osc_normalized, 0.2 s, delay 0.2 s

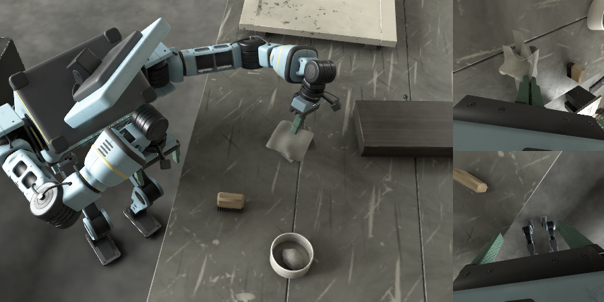R 430 31 204, 0 0 -100, 0 -100 0, 110. L 535 474 140, 6 -38 -92, 15 -91 39, 2. Camera 1145 -325 1347, -45 38 -80, 63 77 1

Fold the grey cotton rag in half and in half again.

[0.000, 0.000, 0.000, 0.000, 0.000, 0.000, -1.00, 0.000, 0.000, 0.000, 0.000, 0.000, 0.000, 1.00]
